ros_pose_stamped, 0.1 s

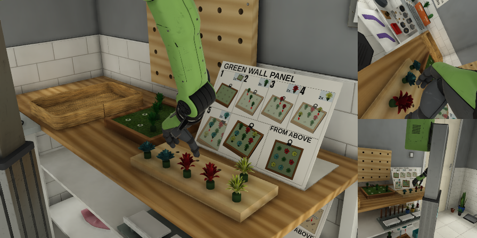R 127 -444 117, 36 -20 -91, 56 83 4, 69, tips 15 5 125, 21 89 126, 4 89 126, -13 89 122. Base. Camera -747 -639 549, 91 21 -36, 21 -98 -4
pose: {position: {x: 0.1273, y: -0.4444, z: 0.1168}, orientation: {x: 0.289, y: 0.935, z: -0.042, w: 0.203}}
gripper: {position: 0.0690}
thumb: {thumb_x: 0.0149, thumb_y: 0.0049, thumb_z: 0.1246}
index: {index_x: 0.0209, index_y: 0.0889, index_z: 0.1259}
middle: {middle_x: 0.0044, middle_y: 0.0889, middle_z: 0.1258}
ring: {ring_x: -0.0125, ring_y: 0.0892, ring_z: 0.1219}
base: {forward: 0.0000, left: 0.0000, turn_left: 0.000}

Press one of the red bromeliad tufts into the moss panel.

pose: {position: {x: 0.1272, y: -0.4442, z: 0.1169}, orientation: {x: 0.289, y: 0.935, z: -0.042, w: 0.203}}
gripper: {position: 0.0687}
thumb: {thumb_x: 0.0156, thumb_y: 0.0048, thumb_z: 0.1245}
index: {index_x: 0.0209, index_y: 0.0894, index_z: 0.1257}
middle: {middle_x: 0.0044, middle_y: 0.0890, middle_z: 0.1258}
ring: {ring_x: -0.0125, ring_y: 0.0893, ring_z: 0.1219}
